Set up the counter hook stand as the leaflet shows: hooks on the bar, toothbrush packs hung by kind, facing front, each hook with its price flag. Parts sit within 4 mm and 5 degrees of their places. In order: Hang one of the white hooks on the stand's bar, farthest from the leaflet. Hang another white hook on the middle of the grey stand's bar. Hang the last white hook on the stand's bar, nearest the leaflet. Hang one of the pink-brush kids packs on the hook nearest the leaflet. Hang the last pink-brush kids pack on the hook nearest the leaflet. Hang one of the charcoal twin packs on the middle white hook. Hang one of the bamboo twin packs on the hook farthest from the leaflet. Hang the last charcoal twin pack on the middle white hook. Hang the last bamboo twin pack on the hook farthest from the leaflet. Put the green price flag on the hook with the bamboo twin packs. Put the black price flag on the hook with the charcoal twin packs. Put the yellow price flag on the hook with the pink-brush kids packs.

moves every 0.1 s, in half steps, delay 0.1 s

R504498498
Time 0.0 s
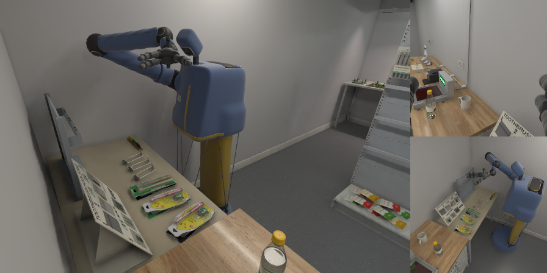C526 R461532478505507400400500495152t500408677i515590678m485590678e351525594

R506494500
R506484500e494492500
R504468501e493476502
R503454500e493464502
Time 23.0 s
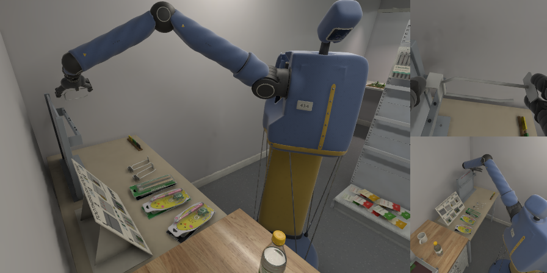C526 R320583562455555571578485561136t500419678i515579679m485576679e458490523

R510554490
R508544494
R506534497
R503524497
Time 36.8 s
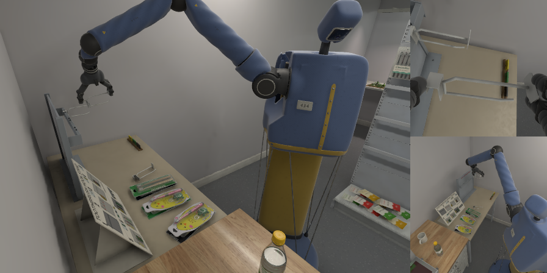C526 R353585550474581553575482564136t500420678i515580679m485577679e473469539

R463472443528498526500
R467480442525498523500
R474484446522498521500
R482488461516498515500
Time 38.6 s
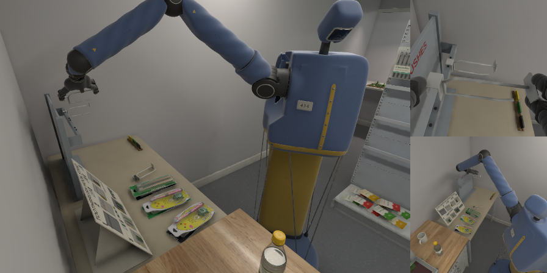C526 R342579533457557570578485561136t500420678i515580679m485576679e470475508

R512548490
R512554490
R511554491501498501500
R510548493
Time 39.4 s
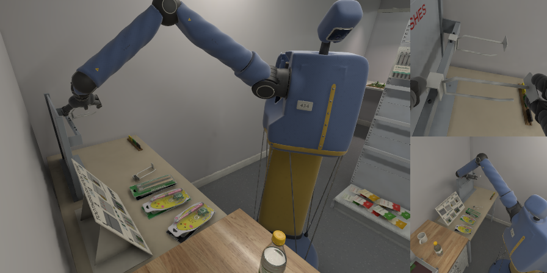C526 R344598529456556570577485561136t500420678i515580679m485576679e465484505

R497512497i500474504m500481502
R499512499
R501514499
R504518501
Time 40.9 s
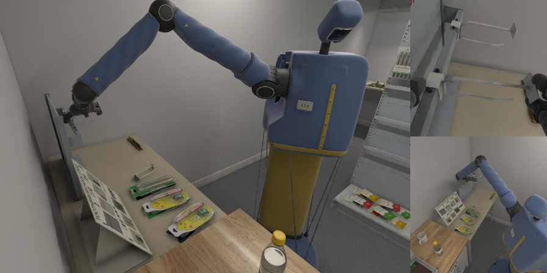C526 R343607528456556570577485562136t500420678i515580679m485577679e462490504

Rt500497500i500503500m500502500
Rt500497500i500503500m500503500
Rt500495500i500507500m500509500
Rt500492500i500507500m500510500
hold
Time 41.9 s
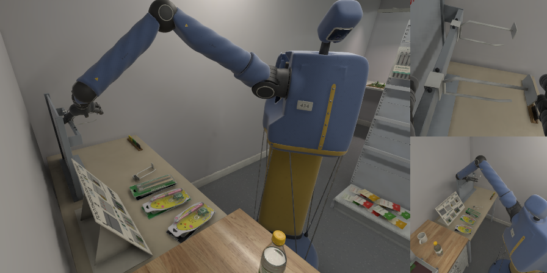C526 R343607528456557570577485562152t500408677i515591678m485590678e462490504

R506446503
R514424505499500499500
R526420511497500497500
R547430511493502493500
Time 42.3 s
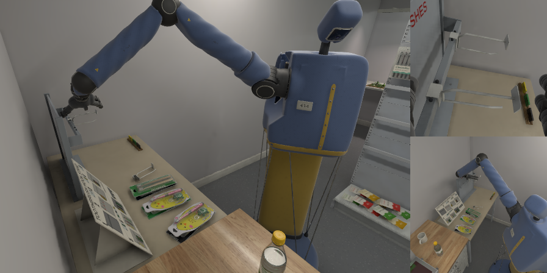C526 R344598529456557569577485562152t500408677i515590678m485590678e465484505

R568450509488502486500
R584474502482504481500
R593496497477504475500
R595512493474504472500
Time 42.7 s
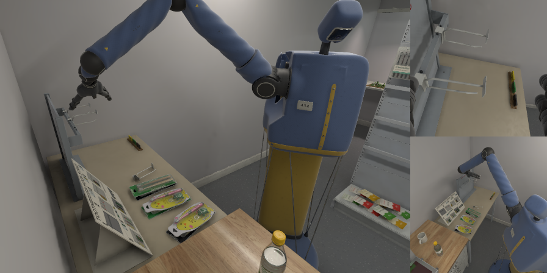C526 R356588530461566565576483563152t500408677i515590678m485590678e473470516

R592520493474504470500
R587530492474504470500
R582536492471502470500
R578544493471502470500
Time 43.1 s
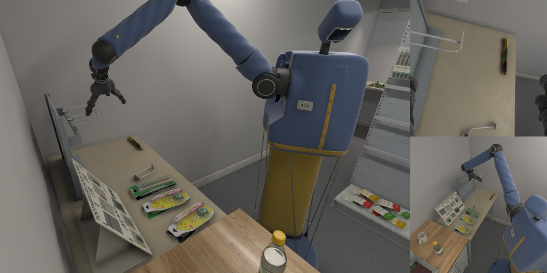C526 R377594528479584550573480565152t500408677i515590678m485590678e477464534

R572550496471502470500
R564558497469502471500
R557564498469500471500
R552572500469500471500
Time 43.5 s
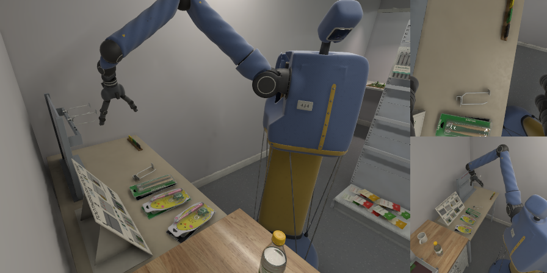C526 R392605527497595531570480569152t500408677i515590678m485590678e477467553

R548578499469500471500
R542584502468500473500
R535590503470498474500
R531596505468498475500
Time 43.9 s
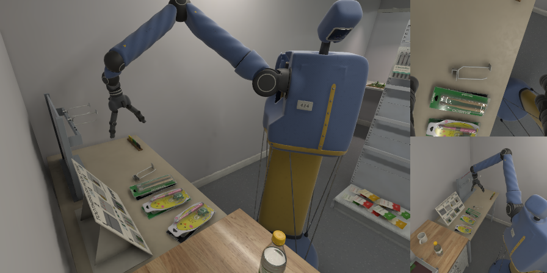C526 R401623526516598510565482573152t500408677i515590678m485590678e472478569

R526602505468500475500
R520606505467500477500
R514608505468498478500
R510604507471498481500
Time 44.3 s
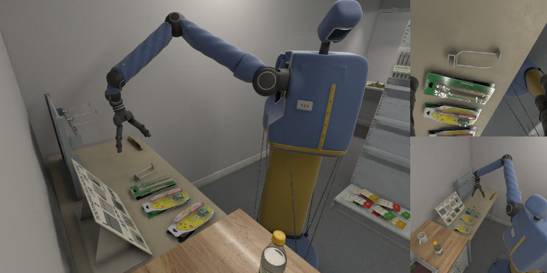C526 R406645526533593488562488578152t500408677i515590678m485590678e465496581

R507598507474500484500
R504582507478500488500
R503566506483500489500
R502546504487500493500
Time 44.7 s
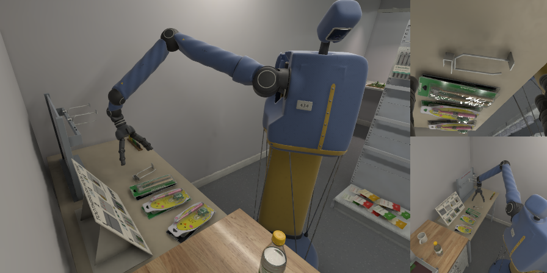C526 R407664527545585473560494580152t500408677i515590678m485590678e458515584

R502532504491500497500
R502514504
hold
hold
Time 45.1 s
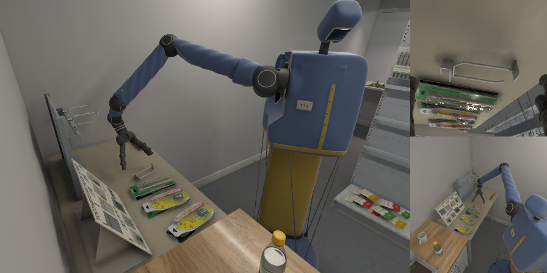C526 R407671527547583469560496580152t500408677i515590678m485590678e455522584

R507510498500502500500
R513524495
R518534492
R520536491
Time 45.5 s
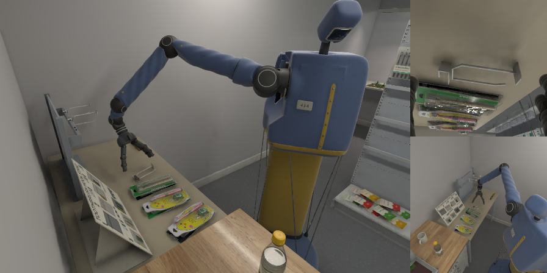C526 R408674527547582468560496580152t500408677i515590678m485590678e455524585

R521534489
R521530489499502501500
R518524490
R515520492
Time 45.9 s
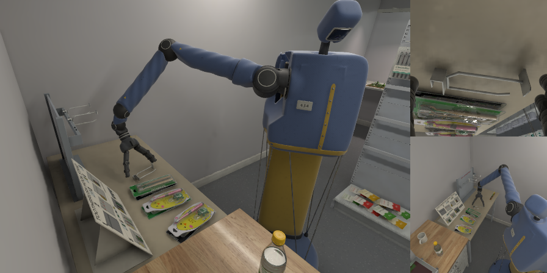C526 R412682524547582468561497579152t500408677i515590678m485590678e454528585

R511514494
R510510495500500500500
hold
hold
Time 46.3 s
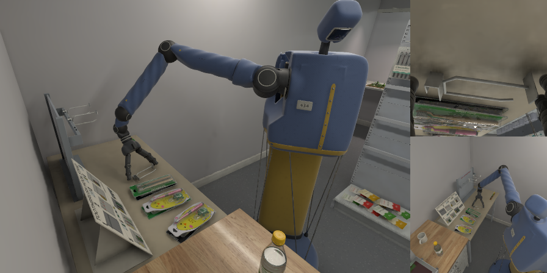C526 R414685523547582468561497579152t500408677i515590678m485590678e453530584

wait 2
Rt500508500i500492500m500492500
Rt500512500i500488500m500488500
Rt500510499i500489499m500490499
Rt500508499i500490499m500491499
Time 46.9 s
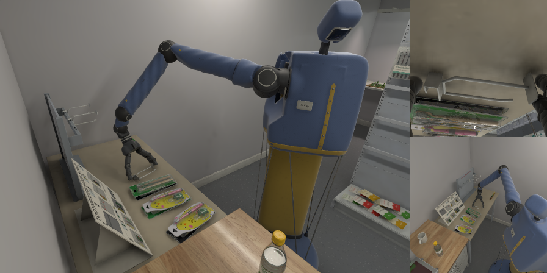C526 R414685523547582468561497579150t500413678i515585679m485585679e453530584

Rt500500501i500497501m500500501
Rt500512505i500490504m500493503
Rt500524506i500482505m500485504
Rt500527505i500479504m500482503
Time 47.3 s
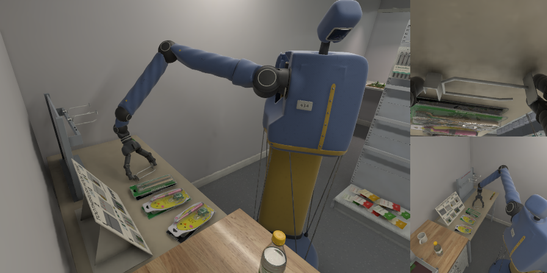C526 R414685523547582468561497579139t500417678i515580678m485578679e453530584

R503498500t500528503i500476503m500480502
Rm500480502
hold
hold
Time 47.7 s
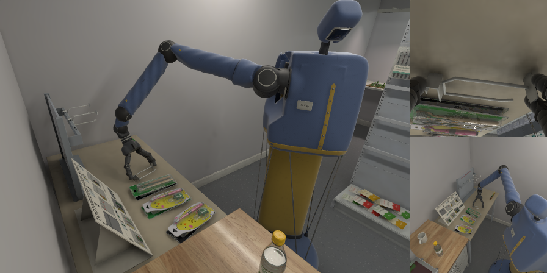C526 R414685523546582468561497579136t500419678i515579679m485576679e453530584

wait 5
R501466501e503498506
R501432501
R499404510503500503500
R495394520509498505500
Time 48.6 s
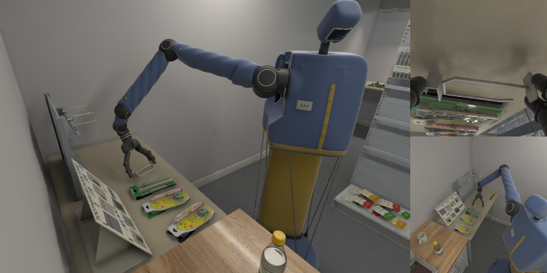C526 R414679523546582468561497579136t500419678i515579679m485576679e455527587

R488394533514498511500
R480396542520498514500
R476396546525498518500e525420479
R473398543529498519500
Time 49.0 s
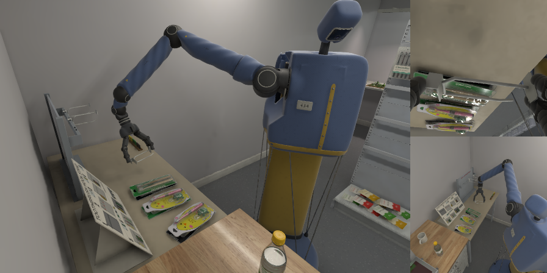C526 R411658529540589476561494579136t500419678i515579679m485576679e462508588

R469398536532498522500
R467400526532498522500
R465402517532498525500
R463406507532500525500
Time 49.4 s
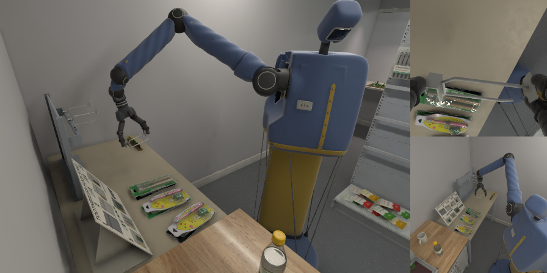C526 R404637538526597496562486577136t500419678i515579679m485576679e469489582

R463410498532500525500
R461414488532500525500
R461418480532500527500
R460422473532500527500
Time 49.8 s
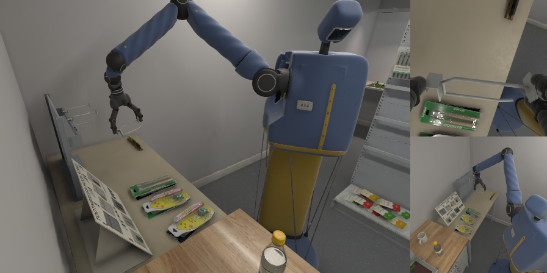C526 R395619538508598518565481574136t500419678i515579679m485576679e474475568

R461426466529502527500
R459428459529502527500
R459432453531500529500
R457434449529500530500
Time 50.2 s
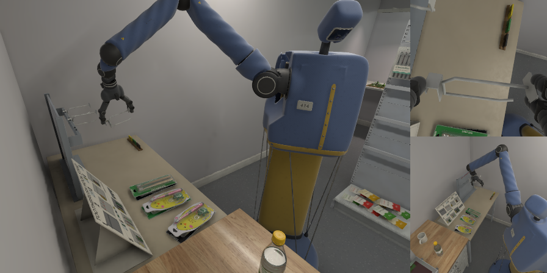C526 R387605532492593537569479569136t500419678i515579679m485576679e477466548

R457436443529500530500e488510396
R459438439528500529500e480524404
R458444436526500530500e484526392
R458448436525500529500
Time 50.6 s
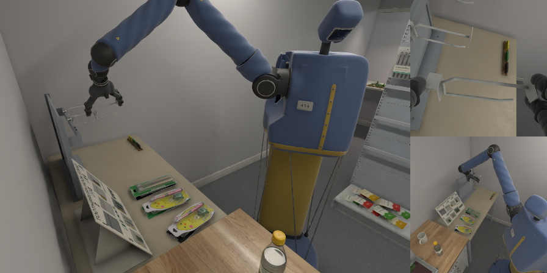C526 R376591521474579555573479565136t500419678i515579679m485576679e476465526

R464454439522498526500
R472462448518498522500
R481472465513498515500
R487480479509498511500
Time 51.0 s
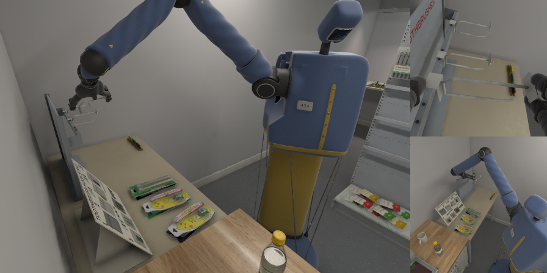C526 R367581506459561568577484561136t500419678i515579679m485576679e477468504

R496488493
hold
R504496501
hold
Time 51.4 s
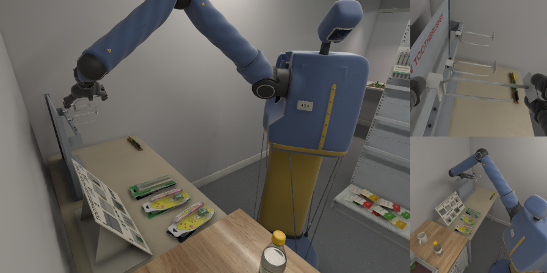C526 R364578503456556570578485561136t500419678i515579679m485576679e478469498

hold
hold
R506514497
R508534494
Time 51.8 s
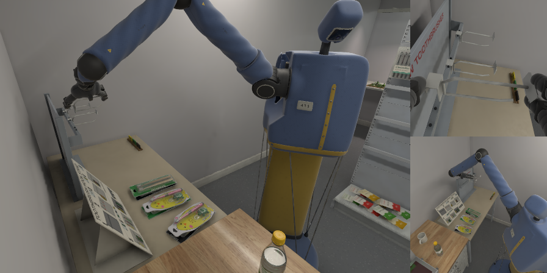C526 R364578503456556570577485561136t500419678i515579679m485576679e478469498

R511550491501500501500
R511556488
R511554488
R511546491
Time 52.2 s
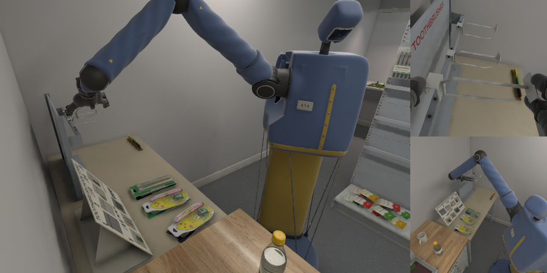C526 R366588501456556570578485561136t500419678i515579679m485576679e475474494

R507536496
R503528500
R499520499
R497516497
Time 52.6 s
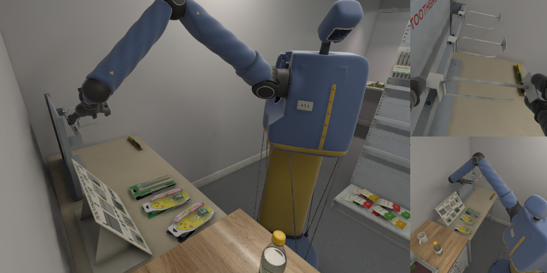C526 R366597499456556570578485561136t500419678i515579679m485576679e472479492

R498514496
R500514497
R500514500
R501516501
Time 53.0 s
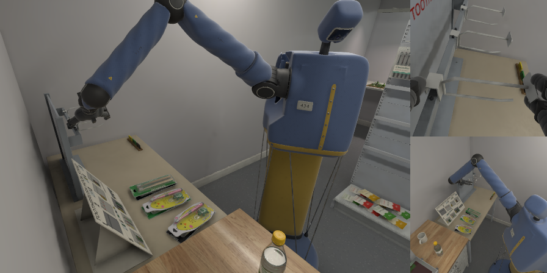C526 R365601498456556570578485561136t500419678i515579679m485576679e470482491

R503516503i500475503m500481502
R503514503
R504510501
R504506501
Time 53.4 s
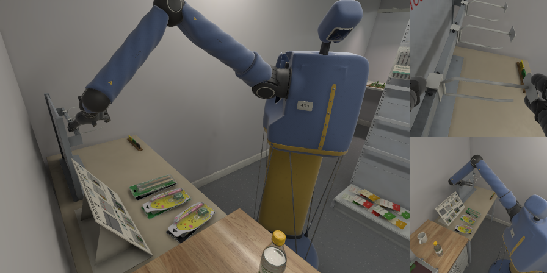C526 R365605499456556570578485561136t500419678i515579678m485576679e469485490

R504502501
hold
hold
Rt500520503i500481503m500486502
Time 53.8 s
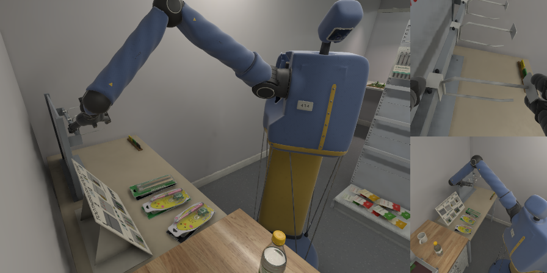C526 R365607498455556570578486561136t500419678i515579678m485576679e468485490

Rt500507501i500494501m500495501
Rt500499500i500501500m500501500
Rt500498500i500502500m500502500
Rt500497500i500503500m500503500
Rt500497501i500503501m500504501
Rt500492500i500508501m500511500
Ri500507500
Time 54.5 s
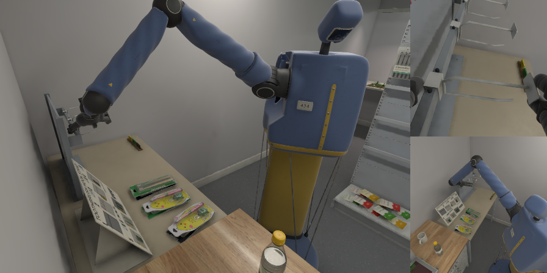C526 R365607498455556570578485561145t500415677i515584678m485581679e468485490

Rt500496499m500506499
hold
hold
Rm500501500
hold
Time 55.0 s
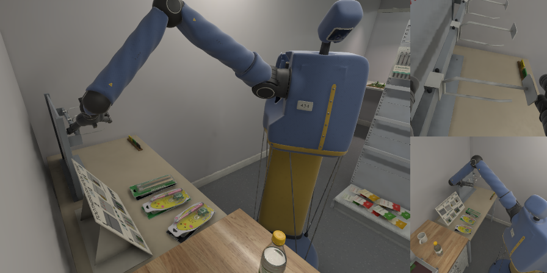C526 R365607498455556570578485561152t500409677i515590678m485591678e468485490

hold
R503476503
R503456503
R507440504
R512436508
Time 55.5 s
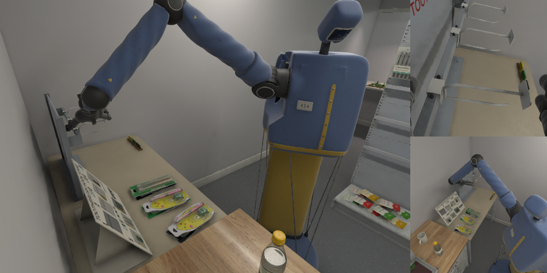C526 R365602499455556570577485561152t500408677i515590678m485591678e470483491

R516436509
R517442511
R516454512
R516468512
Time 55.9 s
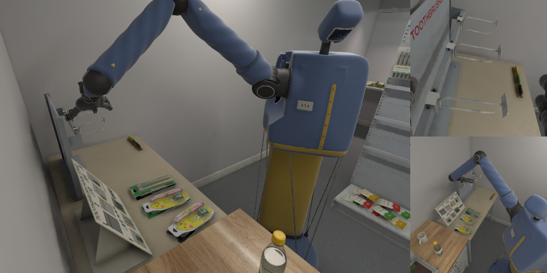C526 R368590500455556570577485562152t500408677i515590678m485591678e474475495

R512482508
hold
hold
hold
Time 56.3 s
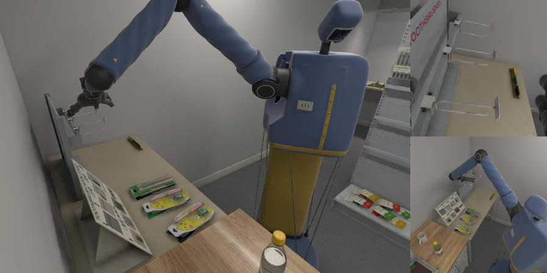C526 R369587502455556570577485562152t500408677i515590678m485591678e476472497

R527508489490506502500t500508500i500492500m500491500
R550520476480510503500t500511500i500488500m500488500
R571530465475514504500t500511499i500489499m500489499
R581536461470518505500t500509499i500490499m500490499e491500533
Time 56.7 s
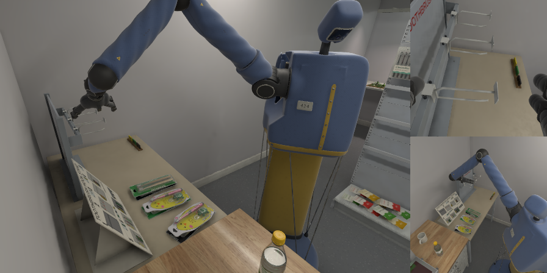C526 R376590498458561567580492559140t500418677i515580679m485580679e476471500

R585544456468520505500t500507500i500489500m500489500
R586546455469522504500t500506500i500488500m500488500
R586548455469522504500t500506500i500488500m500488500
R585548454469524504500t500507500i500488500m500488500
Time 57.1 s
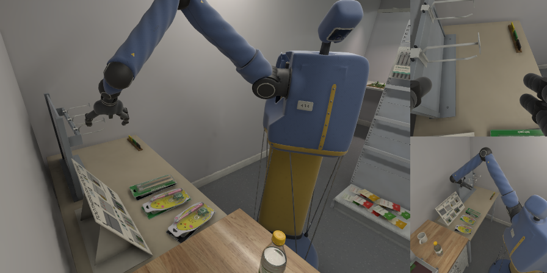C526 R393600488463573558588507547118t500427677i515567678m485567678e475469509

R585550454469524501500t500507500i500488500m500488500
R585550454470526499500t500508500i500488500m500488500
R585552456472526501500t500509500i500488500m500488500
R585552456472528501500t500509500i500488500m500488500
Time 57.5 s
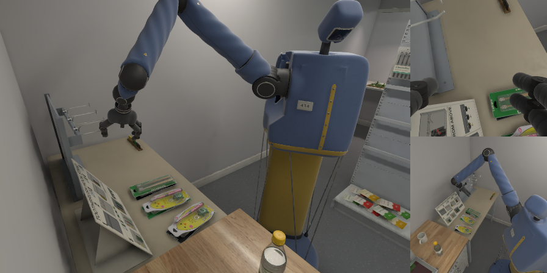C526 R408610479469582548594517531098t500434677i515554678m485554678e471472518

R584552455473528499500t500510500i500488500m500488500e471536525
R582554454473528499500t500510500i500488500m500488500e487518502
R583558452474530498500t500510500i500488500m500488500e486520498
R585556454474530498500t500511500i500488500m500488500e473536511
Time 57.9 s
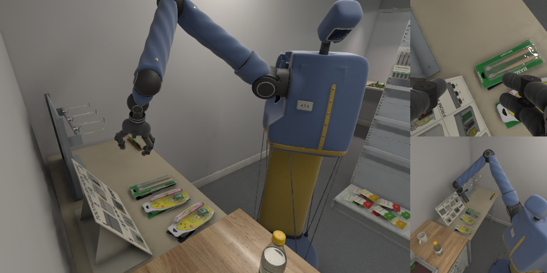C526 R425622470476590537597522509072t500446677i515540678m485540678e467477522

R581558455474530498500t500512500i500494500m500495500
R579560457476530496500t500512500i500495500m500495500
R579562457477530495500t500512500i500496500m500496500
R578560455479532496500i500499500m500499500
